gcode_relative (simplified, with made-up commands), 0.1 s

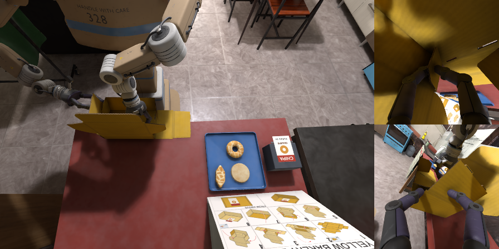R 321 -137 95, 30 95 -10, 76 -18 63, 49, tips 0 -35 146, 0 30 146. L 435 71 52, 45 19 -88, -71 68 -21, 0, tips 0 2 141, 0 -10 147. Base. Camera 713 211 800, -37 6 -93, 5 100 5

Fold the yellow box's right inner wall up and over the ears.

T1 G91 G1 X3.7 Y-2.1 Z0.2 A0.0 B0.0 C0.8 S41.9
T1 M100 (index) 0.0 0.4 1.0
T2 G91 G1 X0.2 Y-0.3 Z0.0 A-0.1 B0.0 C1.1 S0.0
